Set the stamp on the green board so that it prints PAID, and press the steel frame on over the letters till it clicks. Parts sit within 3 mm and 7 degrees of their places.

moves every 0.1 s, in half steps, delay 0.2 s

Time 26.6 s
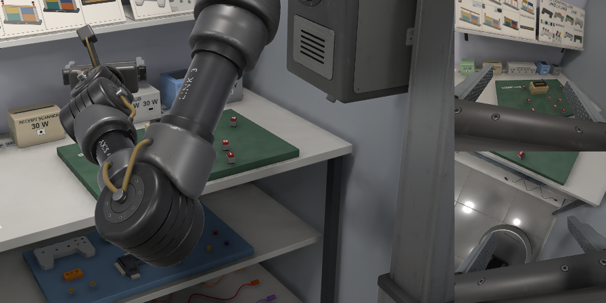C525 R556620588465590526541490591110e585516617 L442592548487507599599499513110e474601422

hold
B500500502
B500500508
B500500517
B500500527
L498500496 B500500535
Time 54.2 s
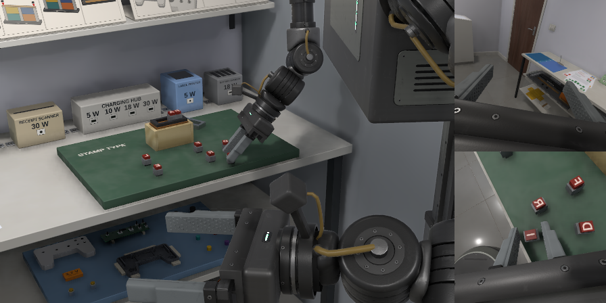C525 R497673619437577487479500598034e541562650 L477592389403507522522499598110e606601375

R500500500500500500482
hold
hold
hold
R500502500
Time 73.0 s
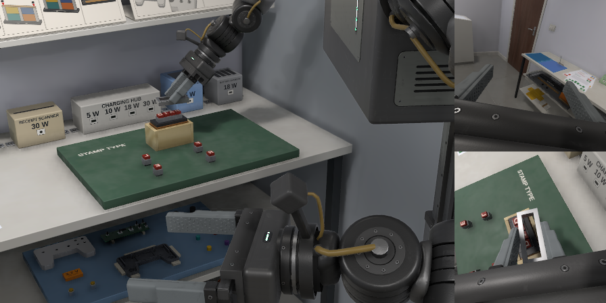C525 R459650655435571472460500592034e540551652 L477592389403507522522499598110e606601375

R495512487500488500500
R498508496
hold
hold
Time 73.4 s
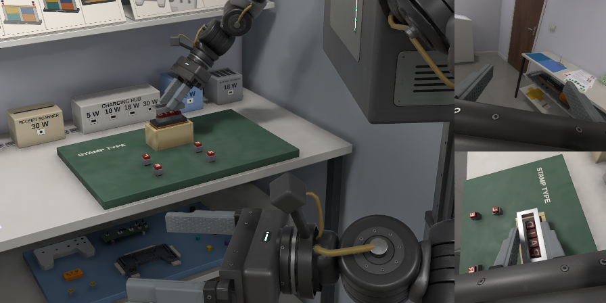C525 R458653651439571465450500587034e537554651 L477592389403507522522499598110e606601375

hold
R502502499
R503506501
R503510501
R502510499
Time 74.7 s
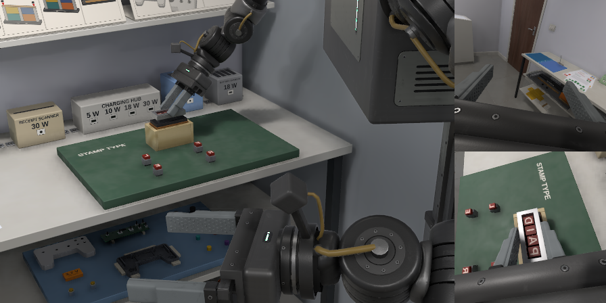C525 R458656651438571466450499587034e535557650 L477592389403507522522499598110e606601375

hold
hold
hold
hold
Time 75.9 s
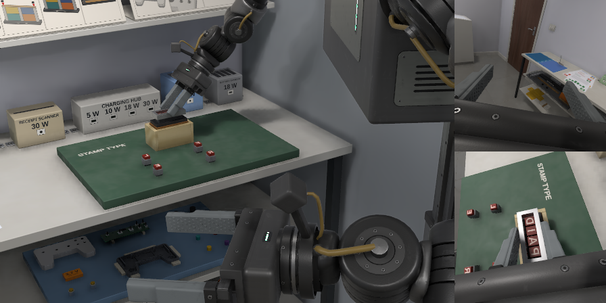C525 R458656651438570465450500587034e536557650 L477592389403507522522499598110e606601375

R500514500
R500500500
hold
hold
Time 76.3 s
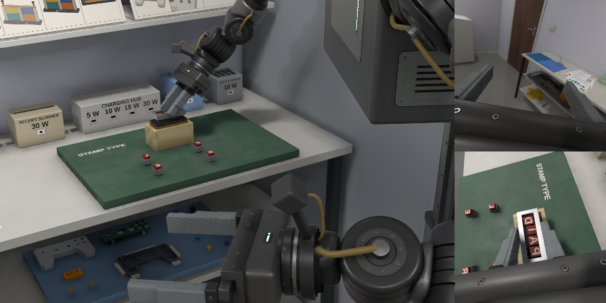C525 R459657651439571465450500587034e535558650 L477593389403507522522499598110e606601375

hold
hold
hold
R501496497
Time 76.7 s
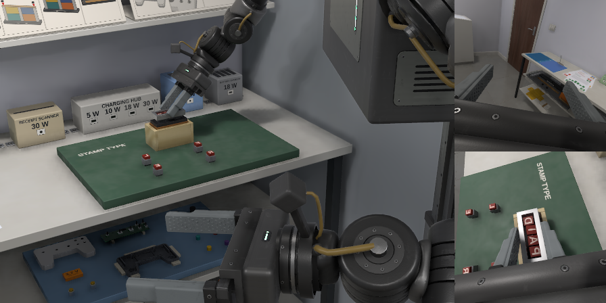C525 R458657651438570465450500587034e536557650 L477592389403507522522499598110e606601375

R502494499
R500492500
R500492500
R499496498
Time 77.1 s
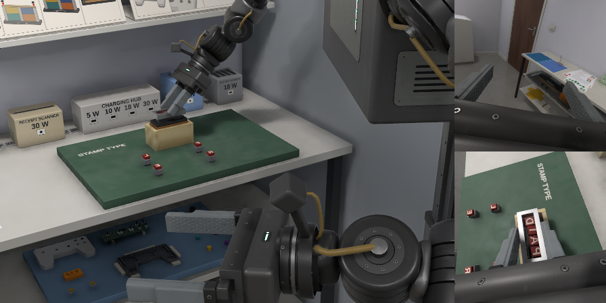C525 R458656651438570465451500587034e536556650 L477592389403507522522499598110e606601375

R500500500
R500504500
R500504500
hold
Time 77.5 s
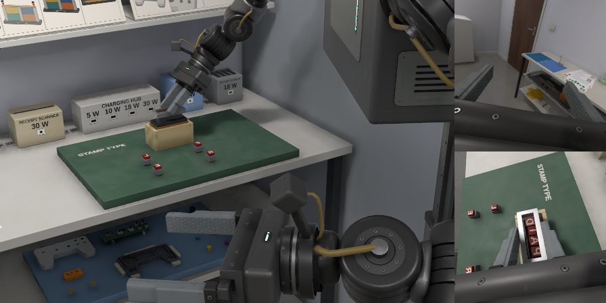C525 R458655651438570465450500587034e536556650 L477592389403507522522499598110e606601375

hold
hold
hold
hold
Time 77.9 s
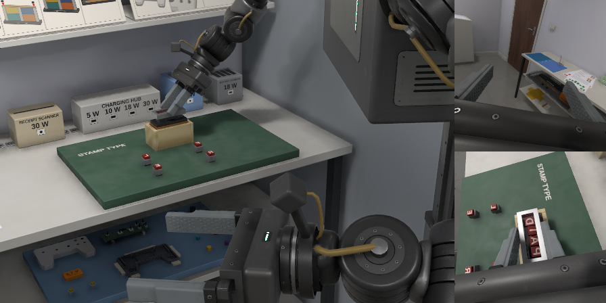C525 R458656651438570465450500587034e536556650 L477592389403507522522499598110e606601375

R503500501
hold
hold
hold
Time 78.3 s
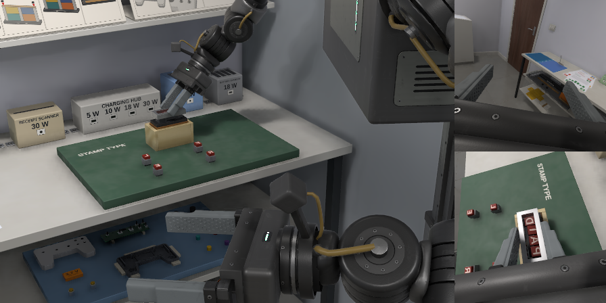C525 R458656651438570465450500587034e536556650 L477592389403507522522499598110e606601375

R500490500
R500482500502500499500
R503472501
R508470503
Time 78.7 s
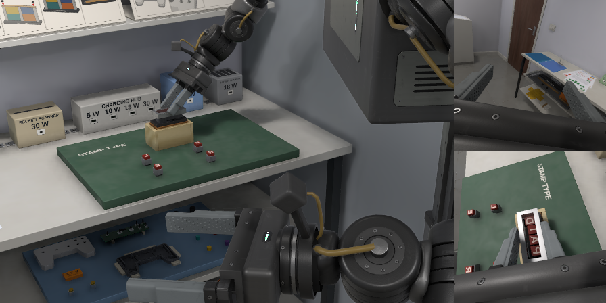C525 R459655651439571465451500587034e536556650 L477592389403507522522499598110e606601375

R534476514
R562488524
R591498532
R601508535
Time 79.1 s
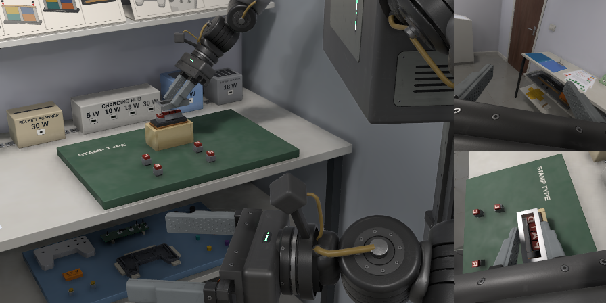C525 R463650653439571466451500587034e540551652 L477593389403507522522499598110e606601375

R591528532
R572550529
R544574517
R522586511
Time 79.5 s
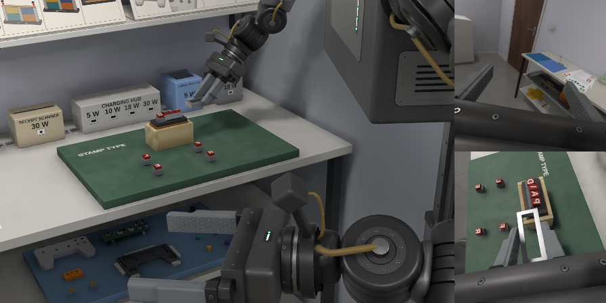C525 R483655660439571465450500587034e546551652 L477592389403507522522499598110e606601375

R508584503
R504570500500500500500
R501548497
R499528498
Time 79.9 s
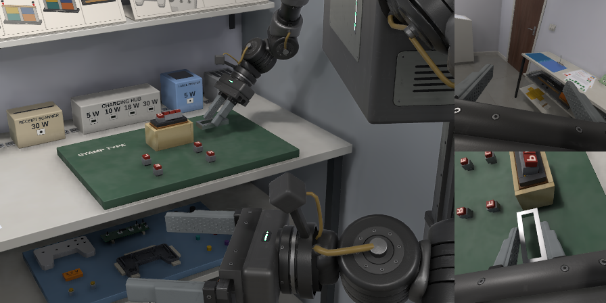C525 R486669662439571465450500587034e542566649 L477592389403507522522499598110e606601375

R498514501
R500508500
R500504500
hold
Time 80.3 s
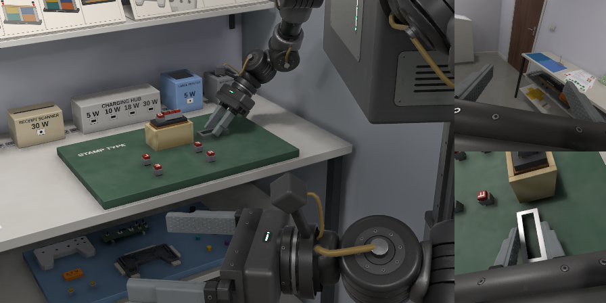C525 R486675661439571465450500587034e542577645 L477593389403507522522499598110e606601375

hold
hold
R500500500500500500513
hold
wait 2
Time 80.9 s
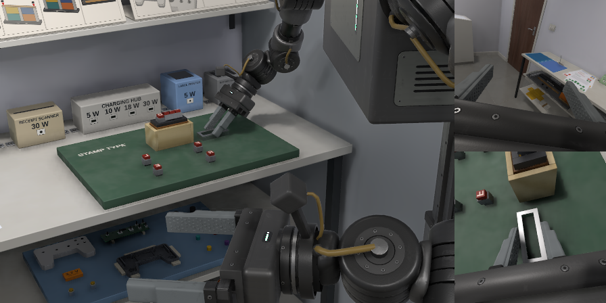C525 R486676662439571465450500587034e542578644 L477592389403507522522499598110e606601375

hold
R500498500
R500494500
R499488498
R499474498
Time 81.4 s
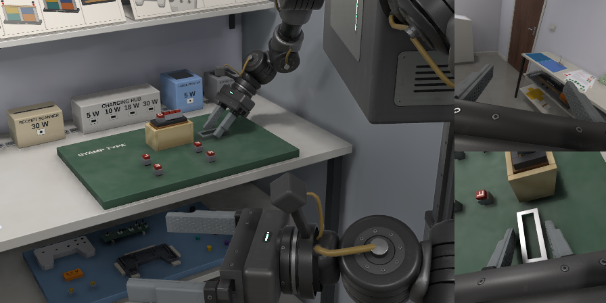C525 R486675662439571465450500587047e542577645 L477592389403507522522499598110e606601375

R497456497497500499500
R490436497494500496500
R484422492490500491500
R473422492485500489484
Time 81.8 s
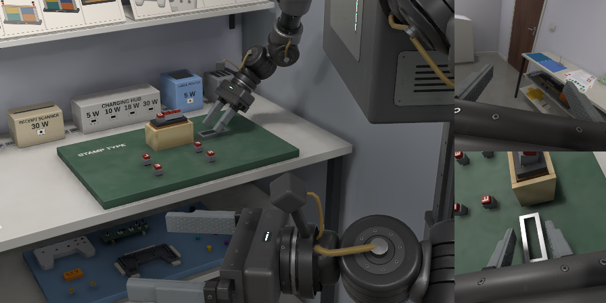C525 R485669661439571464450501587047e542566649 L477592389403507522522499598110e606601375

R456434494480500489500
R438452497478500488500
R429472496478500488500
R429488490481500490500
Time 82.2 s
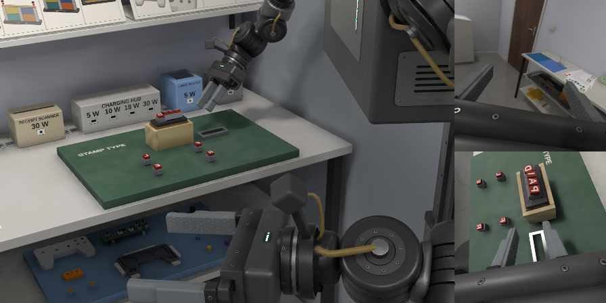C525 R479654660444570456451514586031e541555651 L477593389403507522522499598110e606601375

R436500481486500493500
R450504477490500496500
R466504481494500496500
R482504488497500497500
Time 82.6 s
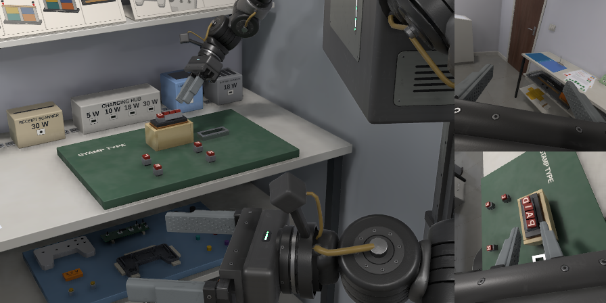C525 R467652658448568448452527584031e534560649 L477592389403507522522499598110e606601375

hold
hold
hold
hold
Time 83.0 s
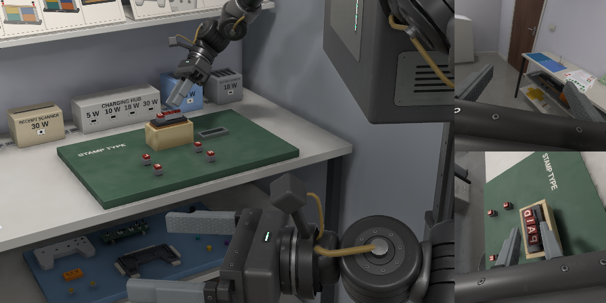C525 R462653655450568446453531583031e530562647 L477592389403507522522499598110e606601375

R498508496498500501500
R498516494
R499522492
R500520494
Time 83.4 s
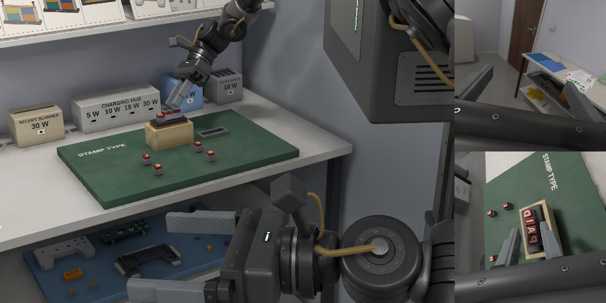C525 R461655655450567445453532582031e530565647 L477593389403507522522499598110e606601375

R500514496
R502506499
hold
hold
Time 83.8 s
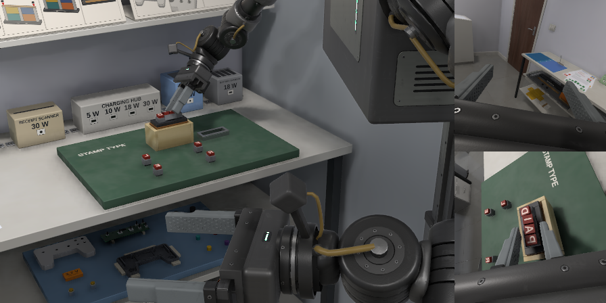C525 R462658654450567445453531582031e529567646 L477592389403507522522499598110e606601375

R499500498500500500486
hold
R500500500
hold
hold
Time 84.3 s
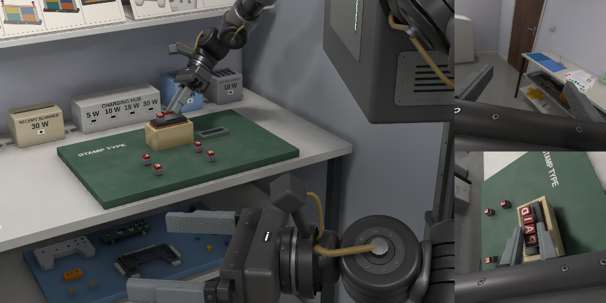C525 R461658654450567445453531582022e529567646 L477592389403507522522499598110e606601375

R502500499500500500494
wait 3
R500498500506500504500
R500496500514500507500
R500494500522500512500
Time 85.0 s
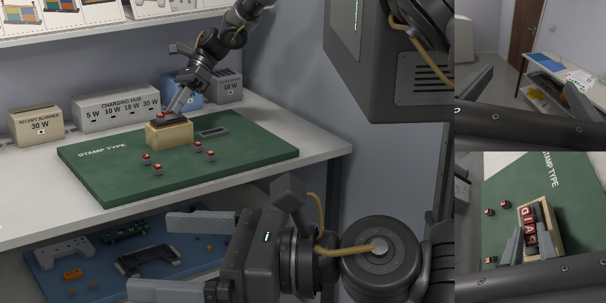C525 R461658654449567446453530583021e530566646 L477593389403507522522499598110e606601375

R502496499526500515500e514454514
R502496499528500516500
R502498499528500515500
R502500499519500510500
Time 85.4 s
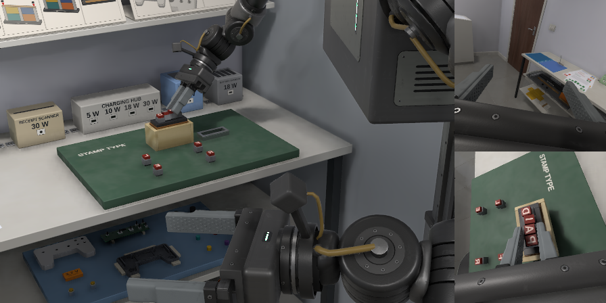C525 R462657654443570457451513586021e532560648 L477592389403507522522499598110e606601375

R502504499509500505500
R500506500503500503500
R501508502
R500506500
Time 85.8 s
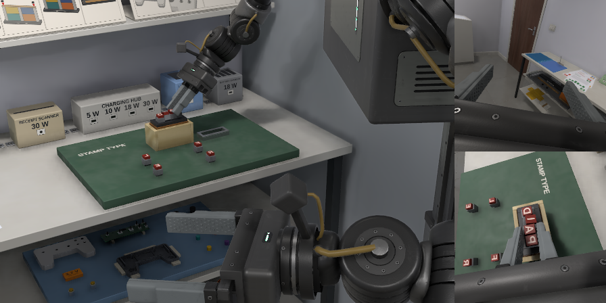C525 R462657653438570465450500587021e534556650 L477593389403507522522499598110e606601375

R500504500
hold
hold
R500500500500500500511
hold
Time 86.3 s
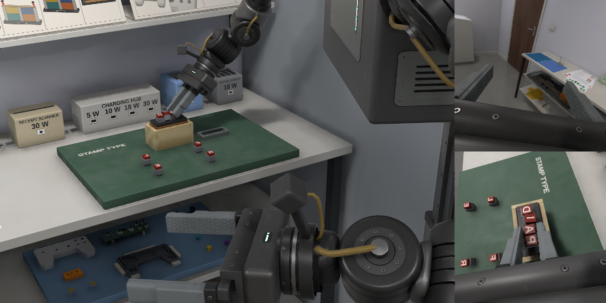C525 R462658653438570465450500587021e534557649 L477593389403507522522499598110e606601375

hold
R500498500499500498500
R495496498491500495500
R487494495483500490500
R481496490476500484500
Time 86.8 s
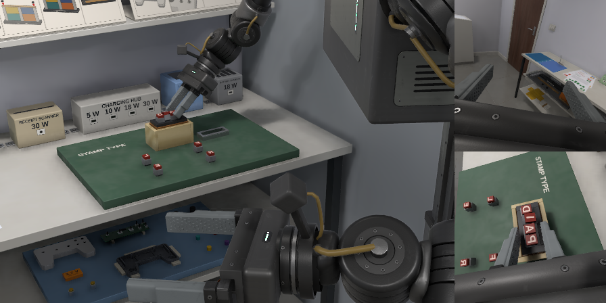C525 R462658653439571465450501587032e534557649 L477592389403507522522499598110e606601375

R477496490473500483500
R479500491474500485500
R484504493479500487500
R492504497489500494500
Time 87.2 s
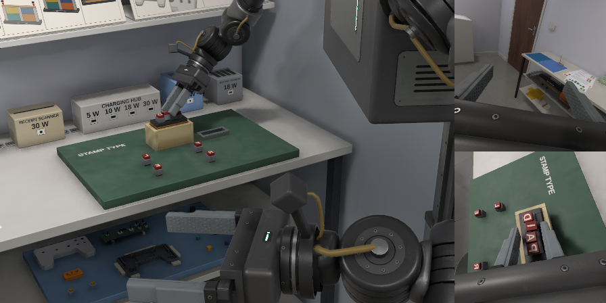C525 R458657652446570453452520585032e528562647 L477592389403507522522499598110e606601375

R497502497495500498500
hold
hold
hold
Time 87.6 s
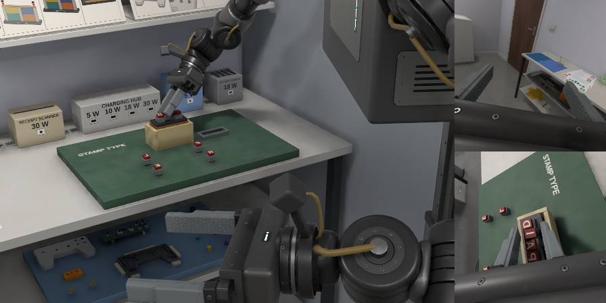C525 R456658651449568447453529583032e526566645 L477592389403507522522499598110e606601375

R500500500501500502484
hold
hold
hold
hold
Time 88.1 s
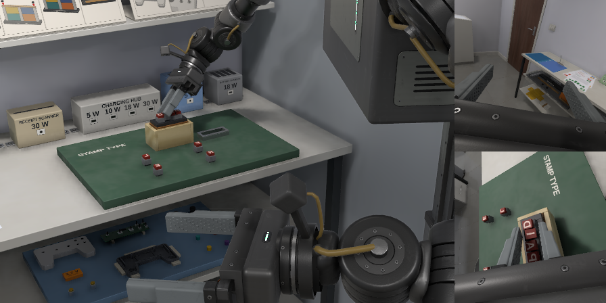C525 R456658651449568447452529583021e526566645 L477592389403507522522499598110e606601375

R500500500500500500495
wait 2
R500498500503500501500
R500496500510500504500
R500496500516500508500
R501496497520500511500
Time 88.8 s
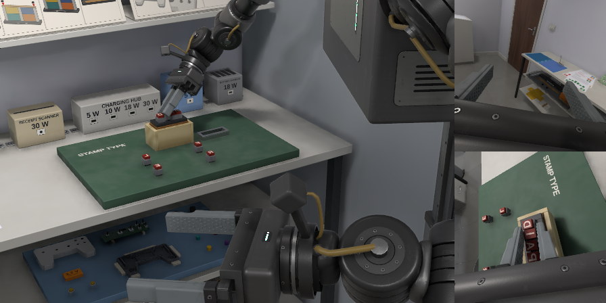C525 R456658651448568448452527584021e526566645 L477592389403507522522499598110e606601375

R503496497522500512500
R504496498526500515500
R502500499522498512500
R500502500514500507500
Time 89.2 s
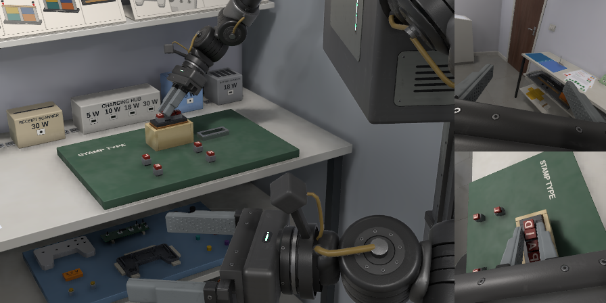C525 R456657650442571460451508587021e530558648 L477592389403507522522499598110e606601375

R500506500505500502500
R500506500
R500506500
R500506500
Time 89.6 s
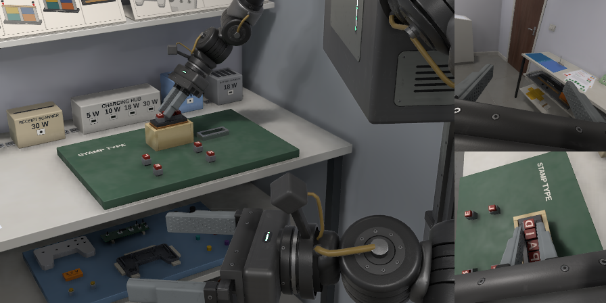C525 R456658650439571465450501587021e531557649 L477592389403507522522499598110e606601375

hold
hold
hold
hold
R500500500500500500530
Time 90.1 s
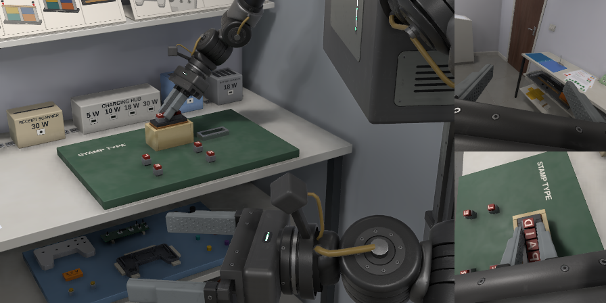C525 R456658651439571464450501587021e531558649 L477592389403507522522499598110e606601375

hold
hold
R500496500
R500490500
R503484501
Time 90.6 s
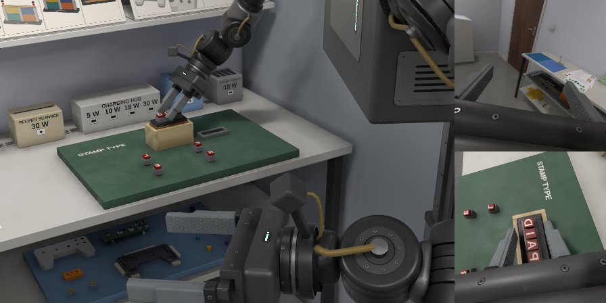C525 R457658651439571464450501587051e531557649 L477592389403507522522499598110e606601375

R515474505
R533468512
R557476522
R577496531
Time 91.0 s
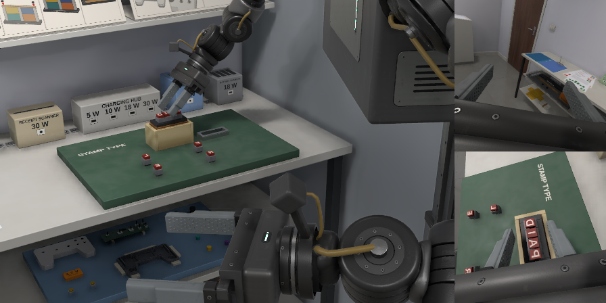C525 R459654652439571465450500587051e535553650 L477593389403507522522499598110e606601375

R591528536
R591552538501500502500
R585566534
R574562528
